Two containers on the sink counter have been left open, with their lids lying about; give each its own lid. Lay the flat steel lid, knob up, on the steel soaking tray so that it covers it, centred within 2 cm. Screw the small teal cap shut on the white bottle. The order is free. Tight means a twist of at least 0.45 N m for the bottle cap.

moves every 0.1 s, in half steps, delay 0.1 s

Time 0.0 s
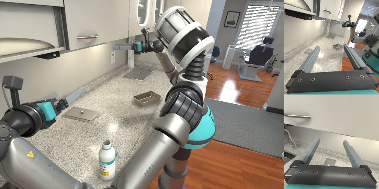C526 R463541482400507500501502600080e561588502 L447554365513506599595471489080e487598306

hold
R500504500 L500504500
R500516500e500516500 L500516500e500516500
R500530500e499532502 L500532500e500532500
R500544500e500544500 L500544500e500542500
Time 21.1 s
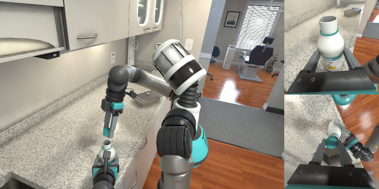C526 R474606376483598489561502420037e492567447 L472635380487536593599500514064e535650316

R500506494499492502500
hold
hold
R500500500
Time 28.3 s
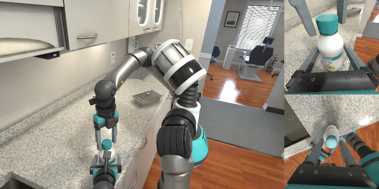C526 R473615374500600500576500565054e505540432 L472634379487536593599500514080e536650315

R509464511e506492521 L506474450
R523460525e517480533 L509464437
R539464538 L511458428
R551472551 L509456430
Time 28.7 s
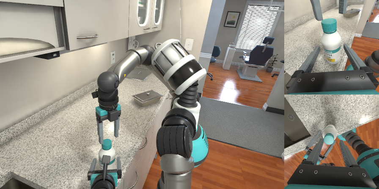C526 R477608378500600500577500564054e508536439 L474628367487536593599500514080e536646309

R559480560 L510458435
R559484560500500500500 L507466451
R553486555 L504476467e496480473
R541490542 L501488483e501484480
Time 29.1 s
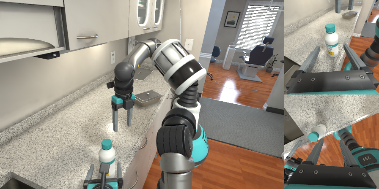C526 R490603391499600500577501564054e517531454 L475620354487536593599500514080e535641303

R527494528
R512496513
R503498505
hold
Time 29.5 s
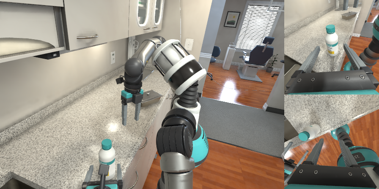C526 R495602396500600500577500564054e520531458 L476619353487536593599500513080e535640302

hold
R500502500
hold
hold
hold
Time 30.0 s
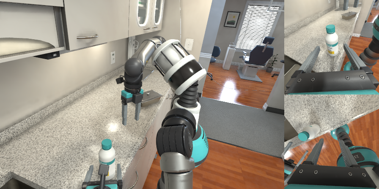C526 R495602396500600500577500564054e520531458 L476619353487536593599500513080e535640302

hold
hold
hold
hold
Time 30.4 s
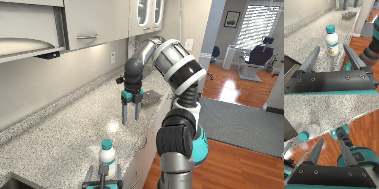C526 R495602396500600500577500564054e520531458 L476619353487536593599500513080e535640302

hold
hold
hold
hold
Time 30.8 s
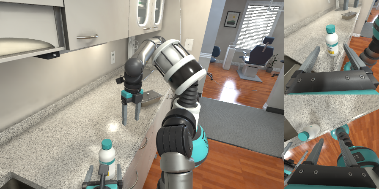C526 R495602396500600500577500564054e520531458 L476619353487536593599500513080e535640302

done
